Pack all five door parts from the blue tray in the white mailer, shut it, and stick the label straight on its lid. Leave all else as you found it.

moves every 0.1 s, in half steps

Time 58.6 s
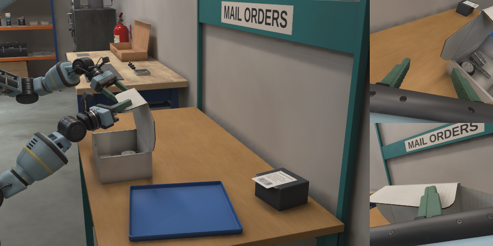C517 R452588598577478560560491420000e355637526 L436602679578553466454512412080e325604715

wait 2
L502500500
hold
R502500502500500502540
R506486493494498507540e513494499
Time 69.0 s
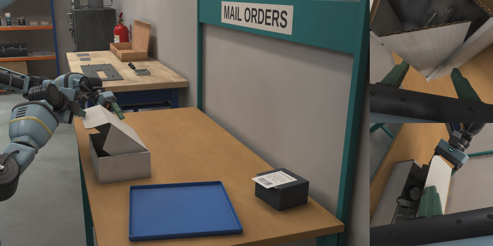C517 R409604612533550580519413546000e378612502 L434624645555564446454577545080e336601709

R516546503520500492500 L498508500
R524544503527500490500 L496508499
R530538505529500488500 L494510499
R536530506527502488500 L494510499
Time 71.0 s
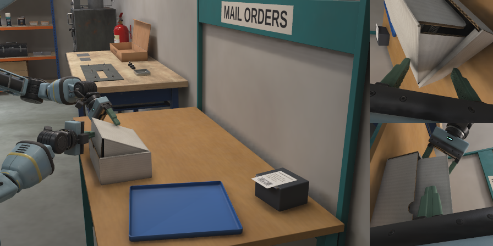C517 R415622612537520591508402519000e361625495 L430628642556565448453576545080e334603709

R495504460 L491516494
R494498435 L491516494
R497496420500502500500 L493518494
R507496415502504500500 L493518494
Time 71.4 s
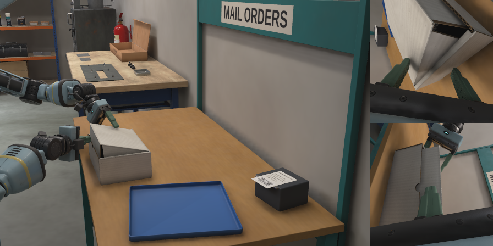C517 R414622598539520590508402519000e358619483 L429631641556565448454576545080e333605709

R516498411502508500500 L493516496
R521500404502512500500 L495514497
R524500401504516499500 L495512497
R528498400506516499500 L495512497
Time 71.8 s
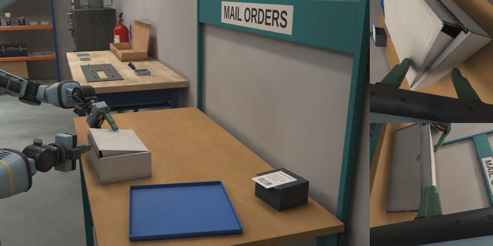C517 R419622577547518586510402515000e351609467 L428633641556565448454576545080e332605709

R528500400504516499500 L495512497
R530500402504514499500 L497512497
R528502400504514501500 L497512497
R530500394504514501500 L497512497
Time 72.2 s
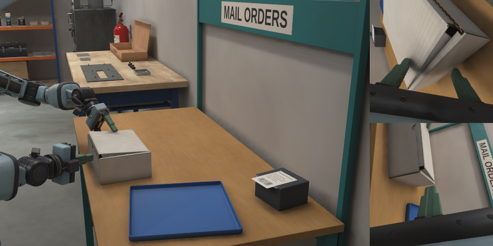C517 R425622555557516581511401511000e347591456 L427635641556565448454576545080e331606709

R527502395504514501500 L497512497
R531502396504514499500 L497512497
R533504405502512498500 L497512497
R536502414502512498500 L498510498
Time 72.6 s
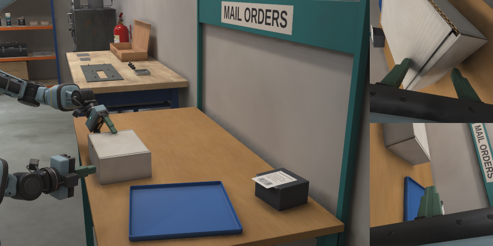C517 R432622533564513575512401508000e343579450 L427636640556565448454576545080e331607709

R540502429504512501500 L498508500
R544502442504510501500 L500510500
R552502450502510500500
R559502454502510500500 L500508500
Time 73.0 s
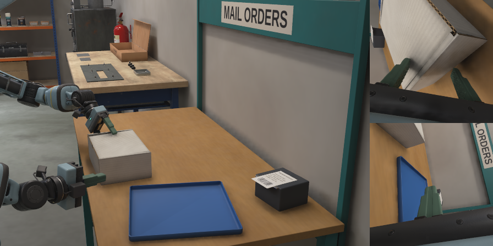C517 R442623521570512571512401504000e344578450 L427637641556564448454576545080e331607709

R564502459502508500500 L498508500
R572500463502508500500 L498510500
R579500468502508500500
R582502473502506500500 L498510500501500504500
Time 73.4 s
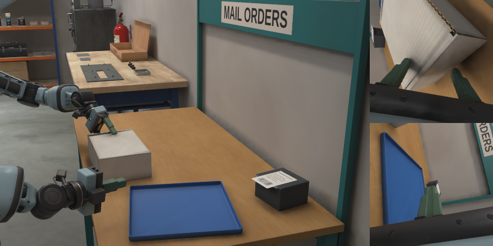C517 R457623513573511567513401502000e350583454 L427637641556564447454577545081e330607709

R586502480500506500500e558516535 L498512500
R585500488500506500500e563508541
R557498494e543500528
hold
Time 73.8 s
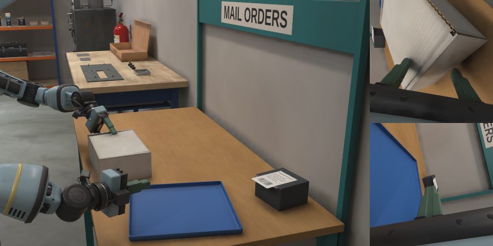C517 R472623511575511565513401501000e361585462 L427637640556564447455577545081e330607709

hold
hold
hold
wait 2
R500502500
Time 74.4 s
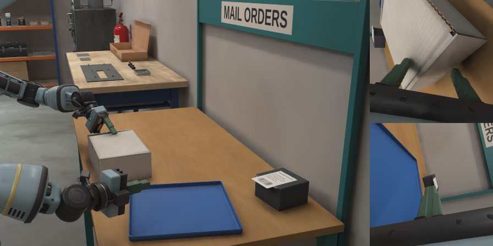C517 R471623511575511565513401501000e361585461 L427637640556564447455577545081e330607709

hold
hold
hold
R502500500500500500536 L498486500
L498458500
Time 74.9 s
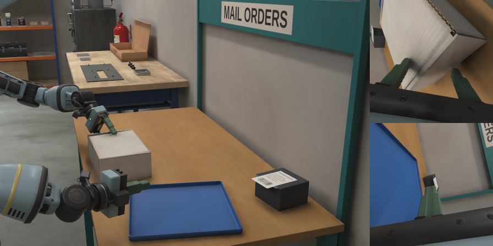C517 R471623511575511565513401502002e361585461 L427637640555565448454576545080e331607709

L502422498
L505408497
L520410486
R500502500 L538424469500498502500
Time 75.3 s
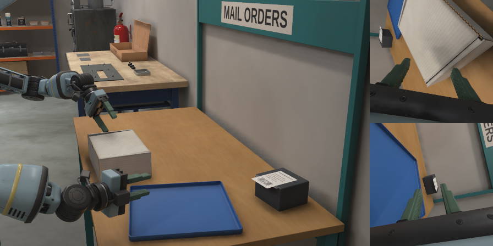C517 R471623511575511565513401501036e362585461 L428619639555565448453576545080e336600710

L556454453
L563478446500496502500
L553494454
L538494467
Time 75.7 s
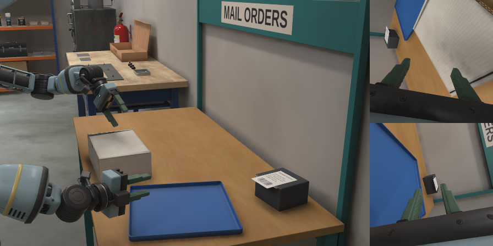C517 R472623511575511565513401501036e361585461 L440612629555566449451575544080e349597699

L520498484
hold
hold
hold
hold
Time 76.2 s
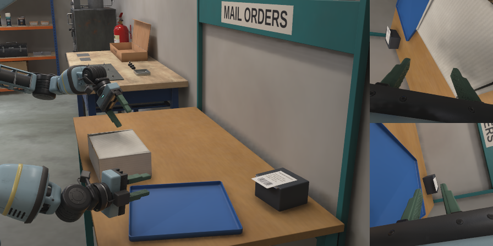C517 R472623511575511565513401502036e362585462 L443611627555566449451575544080e351596696

hold
B501498501
B503494504
B505489507
B506485510
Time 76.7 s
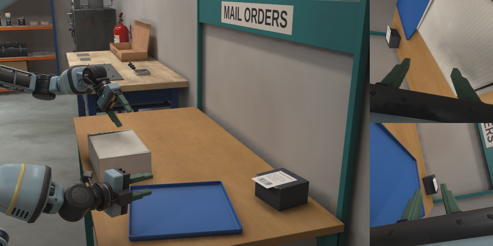C517 R474623511575511566513401502036e364585460 L444611627556566449451575543080e351596695

B508482513
B509478516
B511474518
B512471520
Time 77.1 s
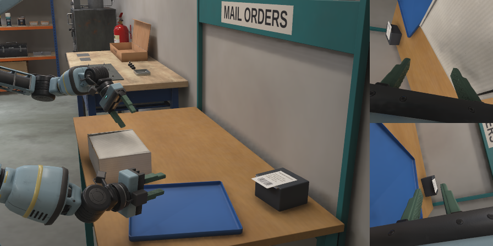C517 R483623511572511569512401502036e376585456 L447611626558566452449575541080e352596690

B514469522
B515467524
B516465525
B516464526
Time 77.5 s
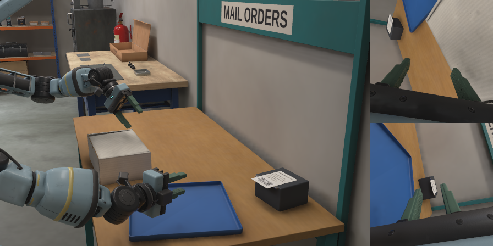C517 R497623513567511574512401503036e394585450 L454612624561566456446575537080e354596681

B516463526
B516462527
B517462527
B517462527
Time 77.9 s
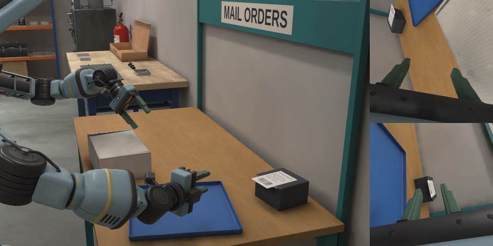C517 R513623515560511579512401504036e415585444 L460611623565566461443575533080e357596672

B516464525
B515466524
B514468523
B513470521
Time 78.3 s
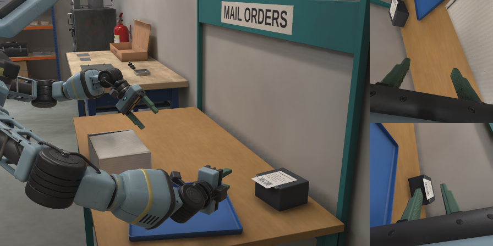C517 R527623519554511583512401505036e435585441 L467612622567566466441575528080e360596664

B512472519
B511475518
B509479515
B507483512
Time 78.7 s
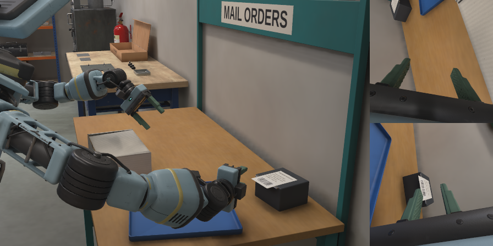C517 R538624522550511586512401506036e450585439 L472612622569566470439575525080e363596658

B505487509
B504491507
hold
hold
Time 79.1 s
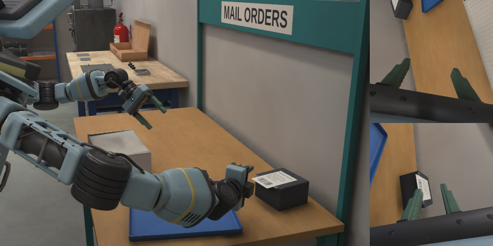C517 R542624523548511587511401506036e455585439 L474612622570566471439575524080e364596656

hold
hold
hold
hold
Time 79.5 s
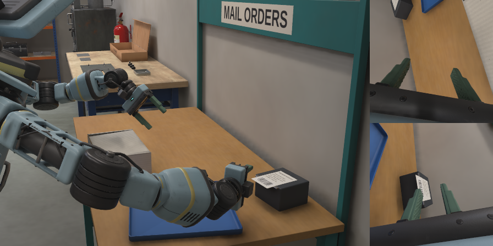C517 R541623524548511587511401506036e455585439 L474612622570566471439575524080e363596656

hold
hold
R510516512499500504500 L500500508500506498460
R519534525496498507500e524506540 L501500515500512498460
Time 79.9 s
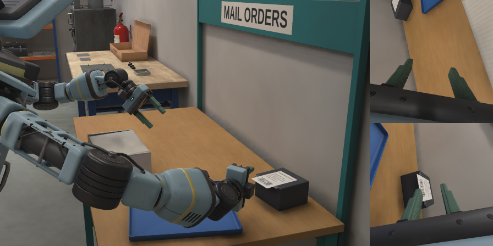C517 R542626525548512587513401506036e456585440 L474611624569565469440576526063e363596656

R529546537496498509500e534504561 L500500518500514498460
R534544540496498509500e535504571 L499498514498512498460
R530532539e528504566 L498500508498506498460
R525516534e522502556 L500500502
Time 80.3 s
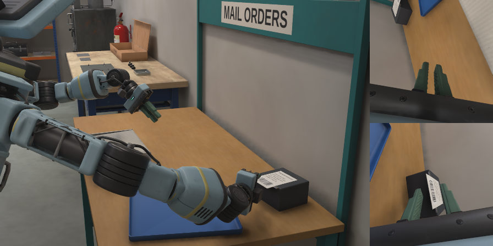C517 R549634533546516588518402509036e463586454 L473612626568564464443577530005e363596656

R522508530e516500547
R517504524e512502538
R509504514498500502500e506504520
Re501500506
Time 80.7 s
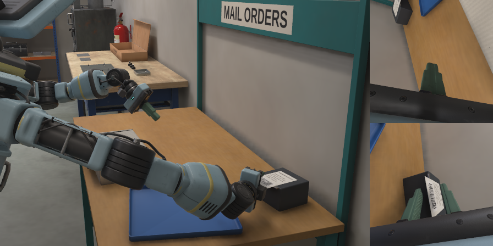C517 R552634538545517587518402510036e466587462 L474611626568564464443577530000e363596656

R500502498
hold
R500502500
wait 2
R500498500
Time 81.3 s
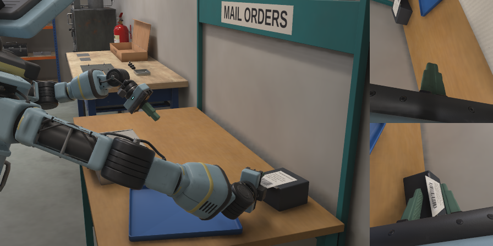C517 R552635537545517587519402510036e465587463 L474611626568564464443577530000e363596656

L498500500
hold
hold
hold
R500500500500500500464
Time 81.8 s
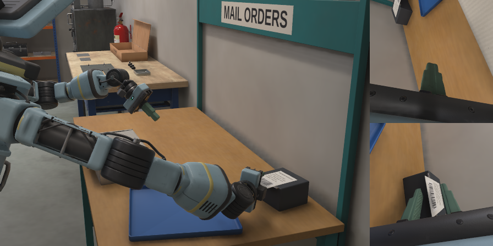C517 R552634537545517587518402510036e465587462 L473611626568564464443577530000e362596656

hold
hold
hold
hold
